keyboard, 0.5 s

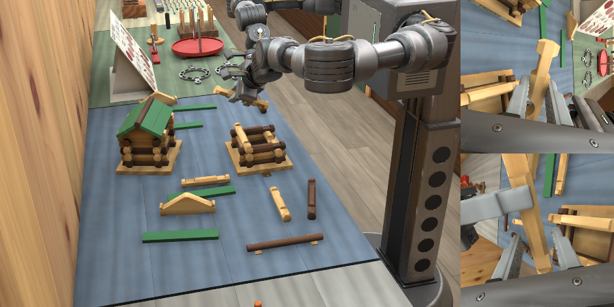R 33 637 1461, -15 64 -76, -44 64 63, 40. L -16 613 1445, -44 64 63, 15 -64 75, 22. Base. Camera 838, -2 49 87, 100 4 0

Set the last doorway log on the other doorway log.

R> x39 L> x22
